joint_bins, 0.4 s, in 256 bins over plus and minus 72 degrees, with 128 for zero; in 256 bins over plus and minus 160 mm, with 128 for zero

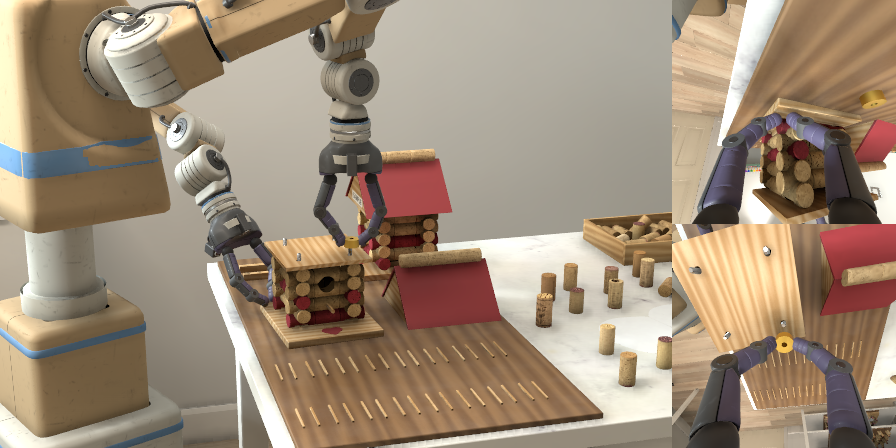R joints 119 30 -129 117 -58 11 -155, 355 -251 160, 0 0 -100, 83 -56 0, 15, tips 0 -16 146, 0 16 146. L joints 62 8 -100 95 -32 -26 -18, 298 -102 36, 10 -64 -76, 99 14 1, 4, tips 0 11 146, 0 -10 147. Torso joints 494. Base. Camera -611 -1517 658, 57 77 -29, 80 -60 -1

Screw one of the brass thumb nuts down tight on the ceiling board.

128 128 128 128 129 128 124 1 128 128 128 128 128 128 128 128 128 128 128 128 128 22 128 127 127 128 128 128 128 128 128 128
